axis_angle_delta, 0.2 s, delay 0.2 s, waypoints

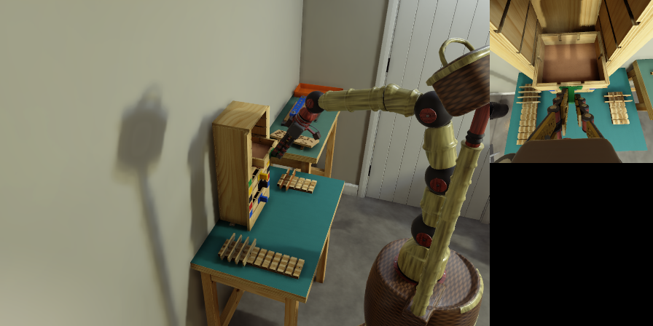R 657 21 358, 47 15 -87, 29 -96 -1, 14. Base. Camera -131 1192 1268, 53 -64 -56, -78 -62 -3

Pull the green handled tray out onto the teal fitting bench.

position: -7.7 -2.3 0.1; rotation: 0.51 -0.43 -0.75 0.1; gripper: 0.0
base: 0.0 0.0 0.0
